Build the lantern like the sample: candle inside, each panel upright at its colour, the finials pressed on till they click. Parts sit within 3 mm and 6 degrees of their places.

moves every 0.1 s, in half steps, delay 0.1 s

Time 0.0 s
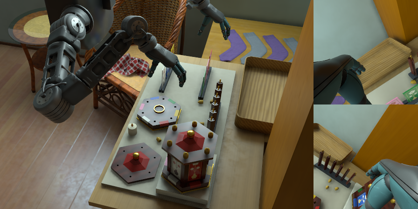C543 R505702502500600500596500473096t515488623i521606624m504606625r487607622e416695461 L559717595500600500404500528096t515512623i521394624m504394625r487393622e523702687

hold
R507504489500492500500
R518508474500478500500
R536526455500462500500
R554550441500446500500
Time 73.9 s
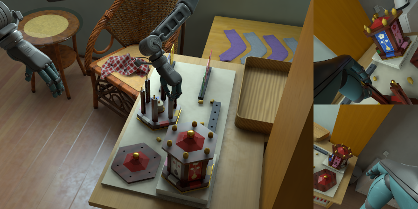C543 R416668454500600500590500456096t515488623i521606624m504606625r487607622e321654503 L512747526508599494426510566006t514464624i524444626m507443625r490457556e538677621

L500500500
Lt502488496i498507497m499506497
L500502500t501496499i499502499m500502499
Lt500501500i500499500m500499500
L500502500t500503500i500497500m500497500
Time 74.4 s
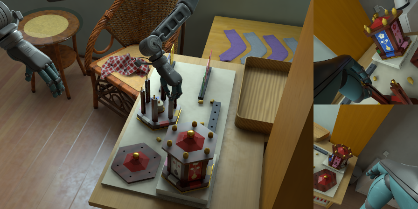C543 R416668454500600500590500456096t515488623i521606624m504606625r487607622e321654503 L512747526508599494426510566007t515465624i524443626m506443625r490457556e538678621

Lt500504500i500496500m500495500
hold
L500496500i500495500r500501502
L500478500i500497500r500501505
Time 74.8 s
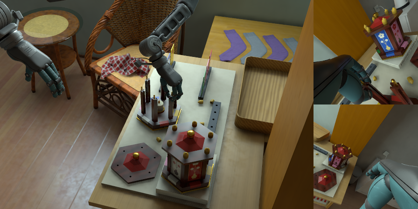C543 R416668454500600500590500456096t515488623i521606624m504606625r487607622e321654503 L512747526508599494426510566015t514469624i524439626m507438625r490457556e537678621

L500456500r500501505
L500448498r500501506e514480499
L500446498500504500500r500501505e516476499
L500436500500522500500e525464514
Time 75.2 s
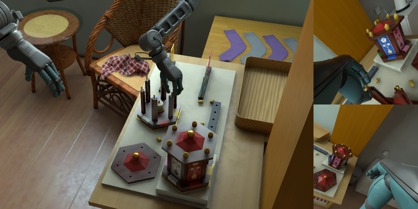C543 R416668454500600500590500456096t515488623i521606624m504606625r487607622e321654503 L512740526508599494426510567017t515469624i524437626m507437625r490459562e539675621

L498426502502542500500e536448529
L495422506502556500500r500500501
L491424509500566502500
L488436517500570502500
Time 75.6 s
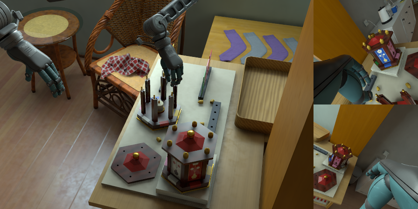C543 R416668454500600500590500456096t515488623i521606624m504606625r487607622e321654503 L511724527507599492447510584017t515469624i524437626m507437625r490460566e546665627

L490448523500572502500
L491462529500572502500
L493474535500570502500
L494486540498564502500e508442541
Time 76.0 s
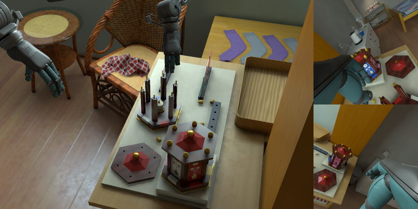C543 R416668454500600500590500456096t515488623i521606624m504606625r487607622e321654503 L509713531501600490497510599017t515469624i524437626m507437625r490460566e551651640

L496494540498558502500
L498502542500556502500
L496512544500556502500
L498518546500554502500
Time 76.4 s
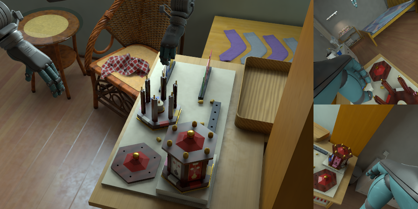C543 R416668454500600500590500456096t515488623i521606624m504606625r487607622e321654503 L507711540496599490542511590017t515469624i524437626m507437625r490460566e552641647

L499524554500558500500
L496532562500562500500
L496542568500564502500
L497552576500568502500
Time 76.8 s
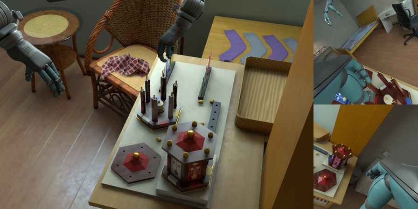C543 R416668454500600500590500456096t515488623i521606624m504606625r487607622e321654503 L507716552492599492575511565017t515469624i524437626m507437625r490460566e552641651

L499562582500572502500
L500572586500572502500
L500580586500570500500e500522480
L500582584500568500500e500522474
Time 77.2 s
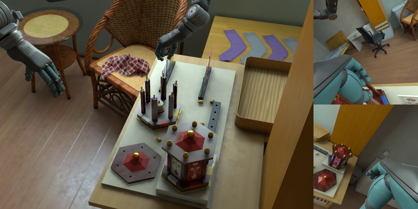C543 R416668454500600500590500456096t515488623i521606624m504606625r487607622e321654503 L506729570487599497597513519017t515469624i524437626m507437625r490460566e551645651

L502572568500556500500
L502558546500542500500
L502536526500526500500
L501514510
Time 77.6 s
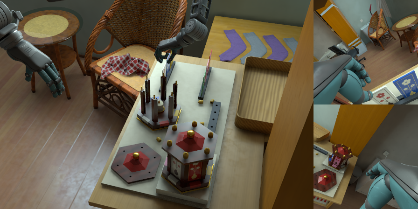C543 R416668454500600500590500456096t515488623i521606624m504606625r487607622e321654503 L507745584487599502596513477017t515469624i524437626m507437625r490460566e551650646

hold
L500500498
hold
L500502496
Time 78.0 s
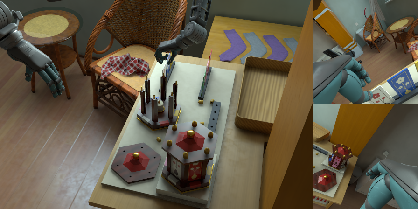C543 R416668454500600500590500456096t515488623i521606624m504606625r487607622e321654503 L507747586487599503595513473017t515469624i524437626m507437625r490460566e550651645

L501506494
L499510494
L498510496
L500510500
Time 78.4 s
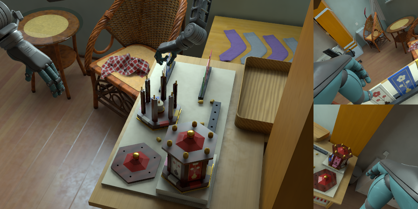C543 R416668454500600500590500456096t515488623i521606624m504606625r487607622e321654503 L507748585487599502595513473017t515469624i524437626m507437625r490460566e550652644

L500510500
L498520500
L498538502
L500536502
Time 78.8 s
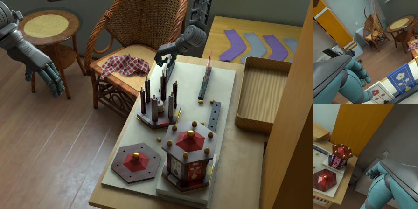C543 R416668454500600500590500456096t515488623i521606624m504606625r487607622e321654503 L507751585487599502595513473017t515469624i524437626m507437625r490460566e550653643

hold
L500502500
L500500500
Li500502499
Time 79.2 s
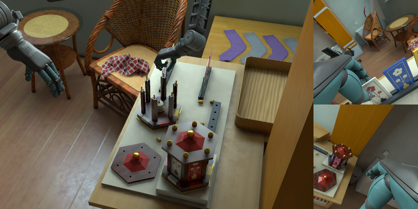C543 R416668454500600500590500456096t515488623i521606624m504606625r487607622e321654503 L506756585487599502595513473017t515469624i524437626m507437625r490460566e549656641

Lt500496500i500506499m500504500
L502500500i500505500
L502502500t500496500m500504500
Lt500496500i500504500m500505500
Li500505500
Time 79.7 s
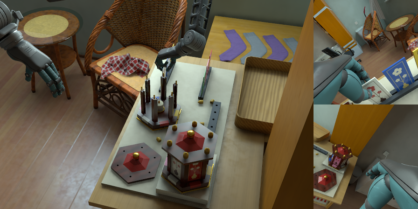C543 R416668454500600500590500456096t515488623i521606624m504606625r487607622e321654503 L507756585487599502595513473009t515466624i524442625m507441625r490460566e549656641

Lt500496500i500505500m500505500
Lt500496500m500505500
L500500500500502500500t500496500i500499500m500505500
Lt500498499i499503499m499501499
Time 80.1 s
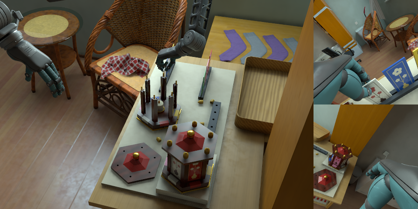C543 R416668454500600500590500456096t515488623i521606624m504606625r487607622e321654503 L507756585487599502595513473001t515462624i524446626m507446626r490460566e549656641

Lt501491497i498506498m499504497r500500498
L502492500t502485494i498509497m499507496r500500497
L502480498t502484494m499508496
L502472498t502484494i498508497m499508496r500500497
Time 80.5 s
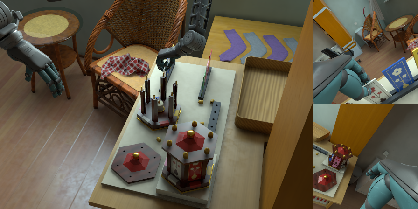C543 R416668454500600500590500456096t515488623i521606624m504606625r487607622e321654503 L507755585487599503595513472000t515461624i523447625m506447625r490460564e550656641

L500472498r500500497
L500462498500496500500
L500444498500492500500r500500497e506468521
L499420492500486500500
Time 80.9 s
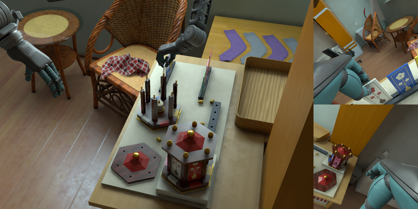C543 R416668454500600500590500456096t515488623i521606624m504606625r487607622e321654503 L507748584487599502596513474000t515460624i523447625m505447625r490459561e550653644

L494398481500480500500
L487388469500472500500r500499498
L480390454500466500500
L474400437502462500500
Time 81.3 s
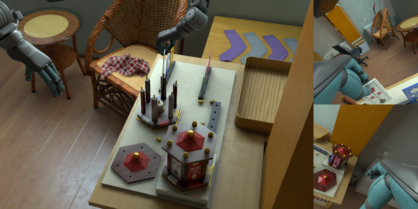C543 R416668454500600500590500456096t515488623i521606624m504606625r487607622e321654503 L505728581487599500598512488000t515460624i523447625m505447625r490459558e551643652

L469410423502458498500t502484494r500499499
L466424411500454498500e509488471
L465438402500454498500e512492455
L464454392500454498500t501484494r500499499e512502435
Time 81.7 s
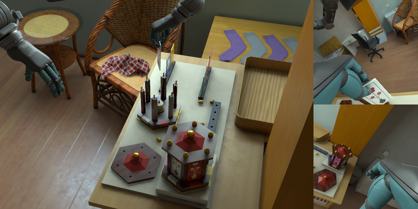C543 R416668454500600500590500456096t515488623i521606624m504606625r487607622e321654503 L499708565490599498598511519000t514460624i523447625m505447625r490458557e552640650

L464470386500452498500e511504425
L466492388498452500500e505506418
L470514393498454500500
L477534418500462500500
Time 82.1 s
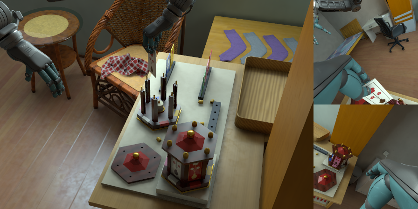C543 R416668454500600500590500456096t515488623i521606624m504606625r487607622e321654503 L491701541492600495585509551000t514460624i523447625m505447625r490457556e554640634

L486544451500472498500
L496538480500484498500
L501520494
L500506500498498500500
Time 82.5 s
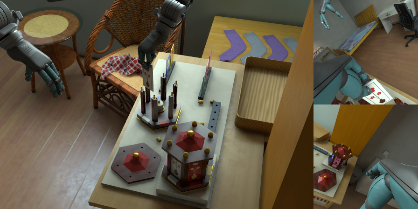C543 R416668454500600500590500456096t515488623i521606624m504606625r487607622e321654503 L488708529494600494572509568000t514460624i523447625m505447625r490457556e553644623

hold
hold
L502504500
L502512498502502502500
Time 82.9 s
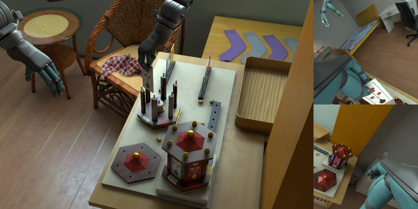C543 R416668454500600500590500456096t515488623i521606624m504606625r487607622e321654503 L488709528494600493572509569000t514460624i523447625m505447625r490457556e553644623

L502522498504504504500
L500526498504502502500
L500526500
L500516500
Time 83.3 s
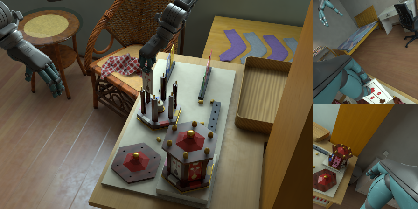C543 R416668454500600500590500456096t515488623i521606624m504606625r487607622e321654503 L488713528492600495573509568000t514460624i523447625m505447625r490457556e552646622

L500506500
hold
hold
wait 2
L500504500
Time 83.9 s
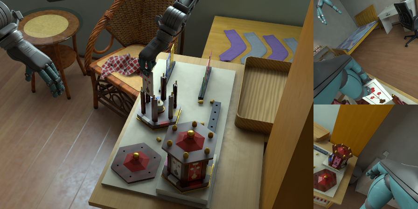C543 R416668454500600500590500456096t515488623i521606624m504606625r487607622e321654503 L488715528492600495573509568000t514460624i523447625m505447625r490457556e552647622

L500508500
L500512500
L500512500
hold
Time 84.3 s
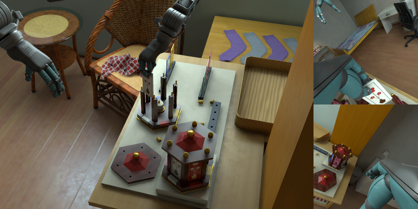C543 R416668454500600500590500456096t515488623i521606624m504606625r487607622e321654503 L488717528492600495573509568000t514460624i523447625m505447625r490457556e552647622

hold
hold
L500526500500502500500e499504494
L500554500e495516490
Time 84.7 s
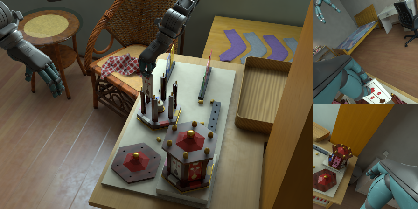C543 R416668454500600500590500456096t515488623i521606624m504606625r487607622e321654503 L488718528492600495573509568000t514460624i523447625m505447625r490457556e552648622

L500564500e491524487
L500562500
L500564500
L500564502
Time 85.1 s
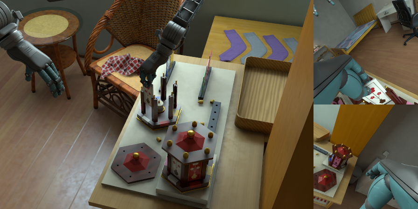C543 R416668454500600500590500456096t515488623i521606624m504606625r487607622e321653503 L488732528492600496573509568000t514460624i523447625m505447625r490457556e550652619

L500562502500500500500
L500560500t500485494i499509497m500507497
L500548500
L500532500
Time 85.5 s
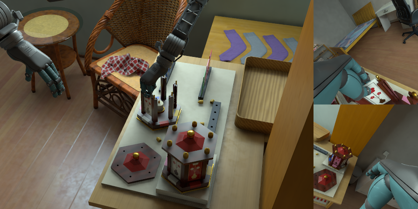C543 R416668454500600500590500456096t515488623i521606624m504606625r487607622e321653503 L488745528492600496573509567000t514460624i524448626m506447625r490457556e547659617

L500516500
hold
hold
hold
Lt500492497i499504498m500503498
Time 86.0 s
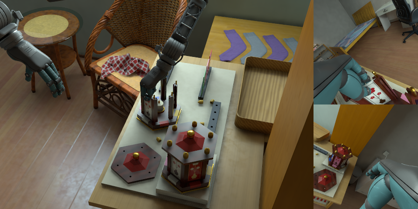C543 R416668454500600500590500456096t515488623i521606624m504606625r487607622e321653503 L488748528492600496573509568000t514461624i524448626m506447625r490457556e546661616

L500502500t501500500i500501500m500501500
Lt500502500i500498500m500498500
Lt500504500i500496500m500496500
Lt500509500i501487500m500490500r500501502
L500496500i499489500m500491500r500502506
L500474500t501504500i499494500r500503507e508482501
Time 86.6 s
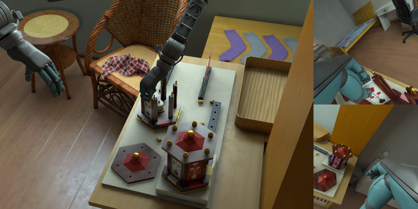C543 R416668454500600500590500456096t515488623i521606624m504606625r487607622e321653503 L488748528492600496573509568008t514466624i525442626m506442625r490457556e546662616

L502448500r500502506e514470505
L510434505500508500500r500501504e517466514
L519432512500516500500r500500503
L540440526500522500500
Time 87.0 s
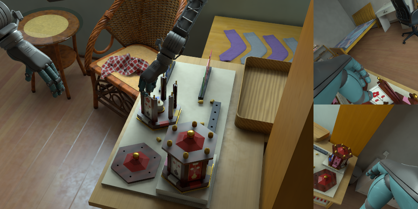C543 R416668454500600500590500456096t515488623i521606624m504606625r487607622e321654503 L489739529492600496575509566019t515470624i524436626m506436625r490460564e549656618

L561454542502528500500
L579476555502534500500
L591494562500538500500
L595508565500538500500e503492538
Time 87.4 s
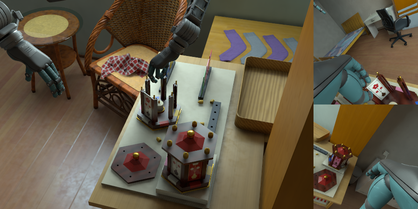C543 R416668454500600500590500456096t515488623i521606624m504606625r487607622e321654503 L501729537492600497587508549018t515470624i524436626m506436625r490460566e551651628

L595518565500538500500e501492528
L593528565500538500500e500496518
L591532564500538500500
L591536564500540498500
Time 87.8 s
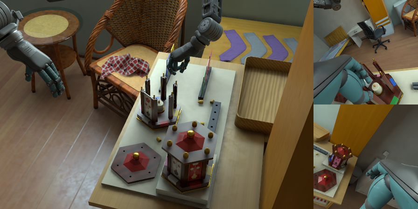C543 R416668454500600500590500456096t515488623i521606624m504606625r487607622e321654503 L521732551491600499597509523018t515470624i524436626m506436625r490460566e552650635

L589538562498540498500
L585542562498542500500
L581542558500542500500e498508476
L562536544500536498500
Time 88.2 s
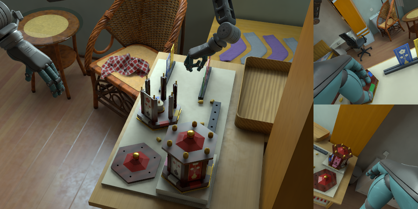C543 R416668454500600500590500456096t515488623i521606624m504606625r487607622e321654503 L541740565491600500599509493018t515470624i524436626m506436625r490460566e551652635

L541526530500528498500
L521516516500516498500
hold
hold
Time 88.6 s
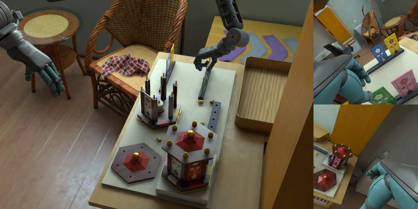C543 R416668454500600500590500456096t515488623i521606624m504606625r487607622e321654503 L550746572491600501596509473018t515470624i524436626m506436625r490460566e551654631

hold
L504506500502502502500
L508512501501502506500
L504514500
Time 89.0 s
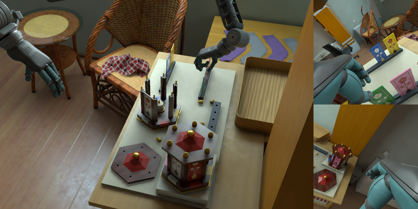C543 R416668454500600500590500456096t515488623i521606624m504606625r487607622e321654503 L551747572491600502596509472018t515470624i524436626m506436625r490460566e551654630

L502516500
L500530500500502500500
L500542500
L500530500
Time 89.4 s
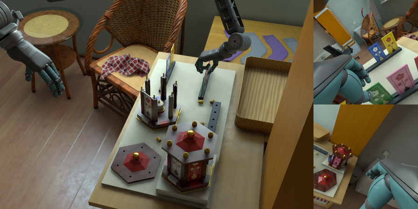C543 R416668454500600500590500456096t515488623i521606624m504606625r487607622e321654503 L552751572488599502595512471018t515470624i524436626m506436625r490460566e549657627

hold
L502500500
hold
Lt500496500i500506500m500505500
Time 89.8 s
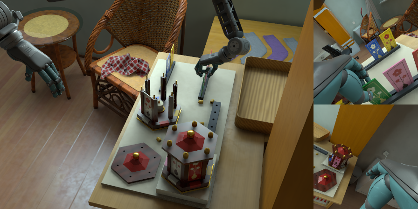C543 R416668454500600500590500456096t515488623i521606624m504606625r487607622e321654503 L552755572489599502595512471018t515470624i524436626m506436625r490460566e548660625

hold
L500502500t500496500i500506499m500505500
Lt500496500i500507499m500505500
Lt500496500m500505500
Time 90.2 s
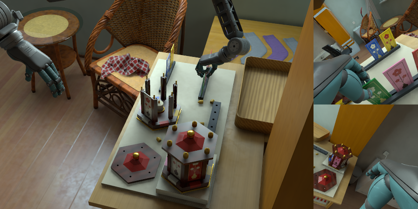C543 R416668454500600500590500456096t515488623i521606624m504606625r487607622e321654503 L552755572489599502595512471008t515466624i524443625m506442625r490460566e548660625

Lt500496500i500504500m500505500
Lt500496500i500503500m500505500
Lt500498499i499501499m500501499
Lt501492497i499504498m500503498r500500498
